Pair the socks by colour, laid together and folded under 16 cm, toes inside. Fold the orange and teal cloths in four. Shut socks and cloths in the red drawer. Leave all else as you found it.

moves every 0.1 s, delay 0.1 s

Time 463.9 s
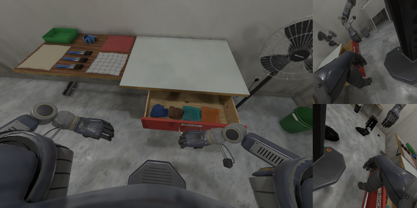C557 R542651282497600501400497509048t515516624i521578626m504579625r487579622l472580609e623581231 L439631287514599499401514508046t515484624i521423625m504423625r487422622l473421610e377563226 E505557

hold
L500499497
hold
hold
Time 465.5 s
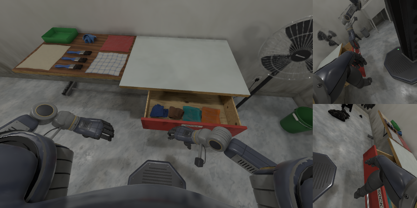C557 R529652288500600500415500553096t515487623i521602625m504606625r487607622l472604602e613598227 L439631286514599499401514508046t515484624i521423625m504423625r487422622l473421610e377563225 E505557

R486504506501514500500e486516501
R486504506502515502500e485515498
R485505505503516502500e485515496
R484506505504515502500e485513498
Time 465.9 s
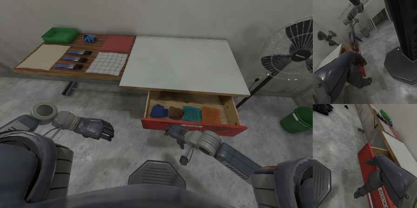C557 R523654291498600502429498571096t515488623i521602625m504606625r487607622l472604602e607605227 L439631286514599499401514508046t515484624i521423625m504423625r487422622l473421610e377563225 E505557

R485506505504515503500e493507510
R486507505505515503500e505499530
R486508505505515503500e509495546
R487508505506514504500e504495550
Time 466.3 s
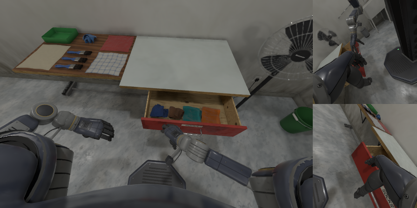C557 R516657294496600509447490584096t515488623i521602625m504606625r487607622l472604602e604609233 L439631286514599499401514508046t515484624i521423625m504423625r487422622l473421610e378563226 E505557

R489508505506514504500e496498545
R489509504507515504500e488501543
R490511504508515504500e481504538
R490514504510515503500e475509530
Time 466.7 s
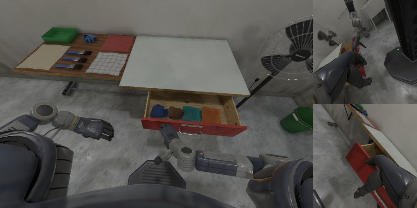C557 R511661297493598519467480592096t515488623i521602625m504606625r487607622l472604602e603608253 L439631286514599499401514508046t515484624i521423625m504423625r487422622l473421610e377563225 E505557

R491516504511515503500e471516516
R492517503512515502500e470519504
R493518502512514502500e470519499
R494517503511511502500e472515499
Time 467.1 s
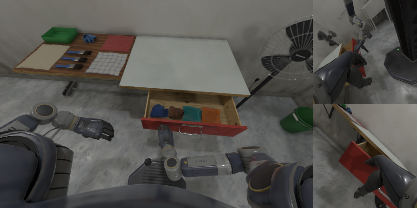C557 R507668299496593537489463592096t515488623i521602625m504606625r487607622l472604602e591614261 L439631286514599499401514508046t515484624i521423625m504423625r487422622l473421610e378563225 E505557

R496516503510508501500e476511500
R497515503509506500500e479508501
R498514504508505500500
R499514505508504500500
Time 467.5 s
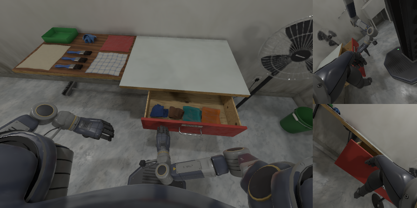C557 R505675302500587550500450587096t515488623i521602625m504606625r487607622l472604602e580619261 L439631286514599499401514508046t515484624i521423625m504423625r487422622l473421610e378563225 E505557

R499514505509503500500
R499513506509503500500
R500512505508503500500
R500511505506503500500
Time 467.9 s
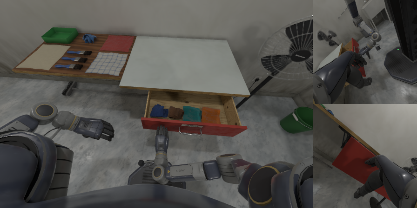C557 R504681305503579561504439579096t515488623i521602625m504606625r487607622l472604602e573623256 L439631286514599499401514508046t515484624i521423625m504423625r487422622l473421610e378563225 E505557

R500509504505502500500
R501507502504502499500
R501504501503501500500
hold
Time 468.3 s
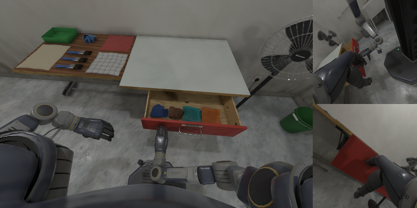C557 R505685307506575566506434575096t515488623i521602625m504606625r487607622l472604602e568625250 L439631286514599499401514508046t515484624i521423625m504423625r487422622l473421610e378563225 E505557

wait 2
R501500499
hold
R501500500
R501499502
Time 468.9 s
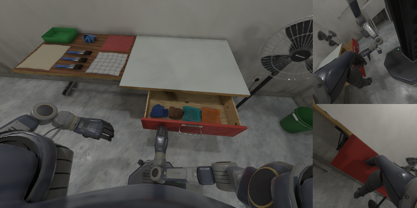C557 R505685307505574567506433574096t515488623i521602625m504606625r487607622l472604602e568626249 L439631286514599499401514508046t515484624i521423625m504423625r487422622l473421610e378563225 E505557

R501499504
R501500505
R501500507
R502500509
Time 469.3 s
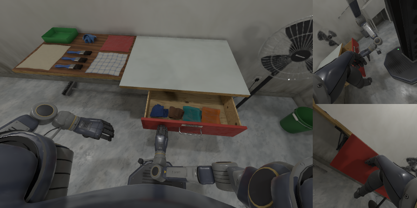C557 R505685309505574567506433574096t515488623i521602625m504604625r487606622l472604602e568626250 L439631286514599499401514508046t515484624i521423625m504423625r487422622l473421610e378563225 E505557

R503501513
R503501517i500505498m501505500r501503499
R504501520i500506498
R504501522i500507497m501506500r501504499
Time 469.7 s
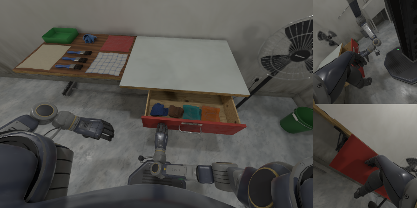C557 R505684313506574567507432573096t515488623i521601626m503603625r487605622l472604602e567626250 L439631287514599499401514508046t515484624i521423625m504423625r487422622l473421610e378563226 E505557

R504501524i500508497m501507500r501504499
R504501524r500504499
R504501526i501508497m501507500e497501499
R504500528m501507499r500503499
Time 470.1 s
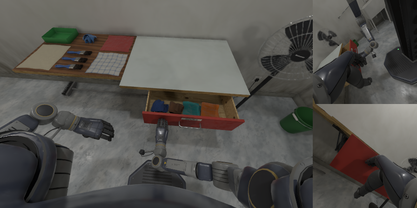C557 R506685321505574567507433574096t515488623i521604625m504604626r488607622l472604602e567626250 L439631287514599499401514508046t515484624i521423625m504423625r487422622l473421610e378563226 E505557

R504500530i501507497m502507499
R504500532m502507499r500502499
R504500534
R504500534m502508499r500501499
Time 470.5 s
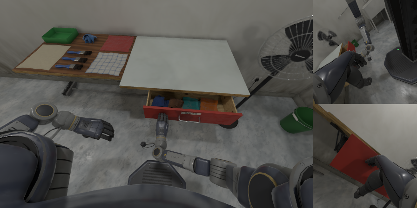C557 R507685332506574567507433574096t515488623i521606624m504605626r488608621l472604602e565626252 L439631287514599499401514508046t515484624i521423625m504423625r487422622l473421610e378563226 E505557

R504499535
R504499535
R504500534i500506497r500499501
R504500531r500498501
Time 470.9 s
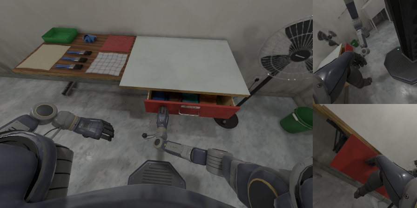C557 R508685345506574567507433574096t515488623i521605624m504605626r488609620l472604602e563624261 L439631286514599499401514508046t515484624i521423625m504423625r487422622l473421610e378563226 E505557

R503499528m501509498
R503499526
R503499525
R503499523
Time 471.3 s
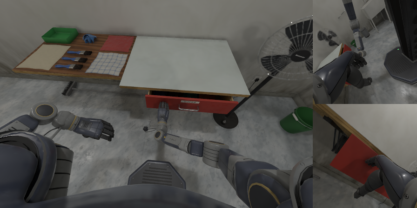C557 R509685355506574567507433574096t515488623i521606624m504605625r488607621l472604602e560621268 L439631286514599499401514508046t515484624i521423625m504423625r487422622l473421610e378563226 E505557

R503499522m502509498
R502499521m502510498
R502499521
R502499520
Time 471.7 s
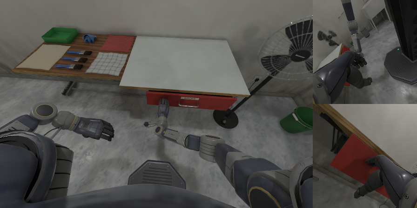C557 R509685363505574567507433574096t515488623i521606624m504606625r488607621l472604602e556619273 L439631286514599499401514508046t515484624i521423625m504423625r487422622l473421610e378563226 E505557

R502499517
R502498515
R502498512
R501499509
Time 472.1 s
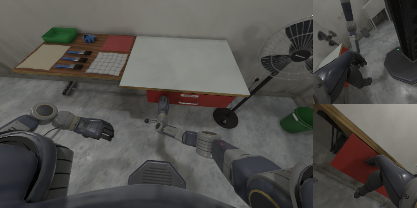C557 R510685368505574567507433574096t515488623i521606624m504606625r488607621l472604602e553617276 L439631286514599499401514508046t515484624i521423625m504423625r487422622l473421610e378563226 E505557

R501499506m502510499
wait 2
Ri500505497
hold
Rm502511498
hold
Ri500506497
hold
R501499505
R501498506m501511498
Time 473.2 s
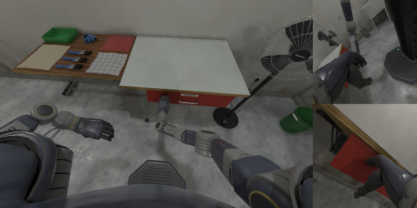C557 R510685369506574567507433574096t515488623i521607624m504606626r488607621l472604602e552616277 L439631286514599499401514508046t515484624i521423625m504423625r487422622l473421610e378563226 E505557

R501498508
R501498509
R501499510
R501499509m501511497
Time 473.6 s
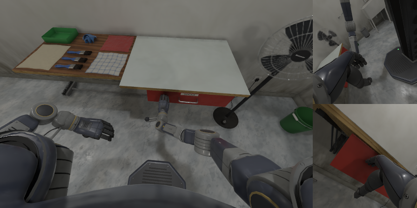C557 R510685371506574567507433574096t515488623i521607624m504606626r488607621l472604602e551615278 L439631286514599499401514508046t515484624i521423625m504423625r487422622l473421610e378563226 E505557

R502499509i501506497
Rm502512497
hold
Ri502507496
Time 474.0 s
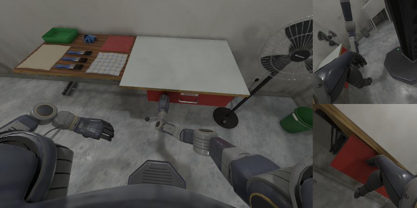C557 R510685372505573568507432573096t515488623i520606624m504605625r488607621l472604602e550615279 L439631287514599499401514508046t515484624i521423625m504423625r487422622l473421610e378563226 E505557

Ri502508496
R501499506
R501499502m502513497
R501498495i502508496
R500497486
R500497478i499500500m500508498
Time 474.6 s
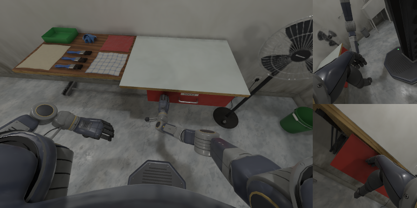C557 R510685370505574567507433574096t515488623i522610623m505610624r488607621l472604602e552616277 L439631286514599499401514508046t515484624i521423625m504423625r487422622l473421610e378563225 E505557

R500498473i499497501m499495501
R500497471i499496502m498490503
R501495470499500500500m499490502e517508481
R501493468498500500500e519509476
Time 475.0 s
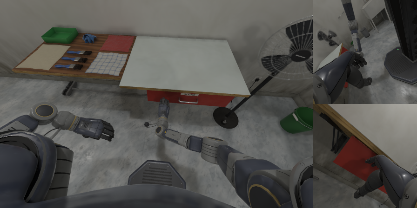C557 R510684359505574567506433574096t515488623i521605624m505612624r488607621l472604602e560620270 L439631286514599499401514508046t515484624i521423625m504423625r487422622l473421610e378563225 E505557

R501491464497500500500e518511468
R501488462497500500500e516511460
R501485462497500500500e516506466
R500485464497500501500e518501480
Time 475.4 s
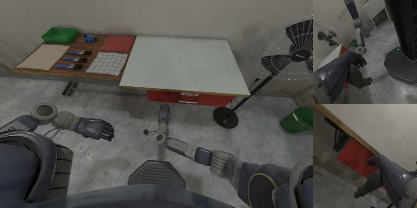C557 R510680344506577563506436577096t515488623i521606624m504607625r488607621l472604602e568624256 L439631286514599499401514508046t515484624i521423625m504423625r487422622l473421610e378563225 E505557

R501487467496500501500e518498491
R502490473
R503493481498500500500
R503496489498501500500
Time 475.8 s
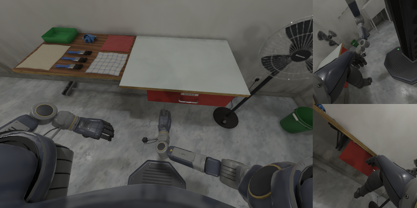C557 R509674330504580560507440580096t515488623i521606624m504607625r488607621l472604602e575624250 L439631286514599499401514508046t515484624i521423625m504423625r487422622l473421610e378563225 E505557

hold
hold
R501500499
hold
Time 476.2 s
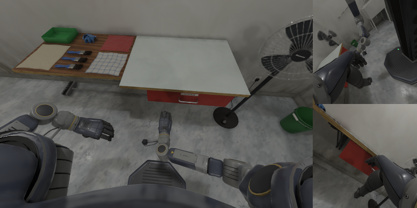C557 R510673327505581558507441581096t515488623i521606624m504607625r488607621l472604602e576623251 L439631286514599499401514508046t515484624i521423625m504423625r487422622l473421610e378563225 E505557

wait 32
Lt500501500i500499500m500499500r500499500l500498500
Lt500510500i500490500m500490500r500490500l500490500
Lt500518500i500482500m500482500r500483500l500483497
Lt500522499i500480500m500478500r500477500l500482494
Lt500519499i500481499m500481500l500487494
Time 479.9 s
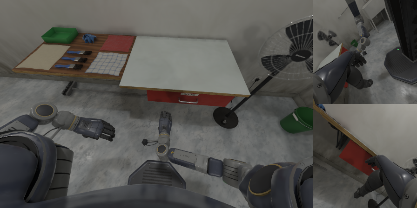C557 R510673327505581558507441581096t515488623i521606624m504607625r488607621l472604602e576623251 L439631286514599499401514508065t515493625i521413626m504413625r487412622l473410609e378563225 E505557

hold
Lt500505499r500495500l499496498
hold
hold
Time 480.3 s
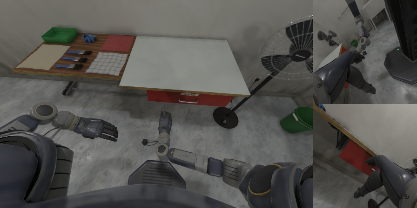C557 R510673327505581558507441581096t515488623i521606624m504607625r488607621l472604602e576623251 L439631286514599499401514508096t515512623i521395624m504394626r487396622l472397603e378563225 E505557

hold
hold
hold
hold
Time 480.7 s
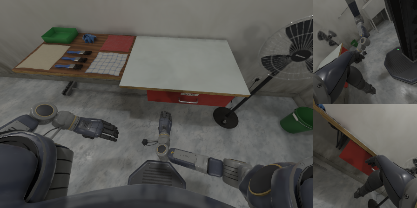C557 R510673327505581558507441581096t515488623i521606624m504607625r488607621l472604602e576623251 L439631286514599499401514508096t515512623i521394624m504394626r487393622l472396602e378563225 E505557

hold
hold
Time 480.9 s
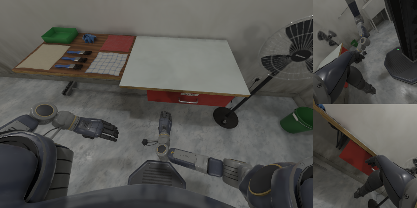C557 R510673327505581558507441581096t515488623i521606624m504607625r488607621l472604602e576623251 L439631286514599499401514508096t515512623i521394624m504394626r487393622l472396602e378563225 E505557

hold
hold
hold
hold
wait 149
done
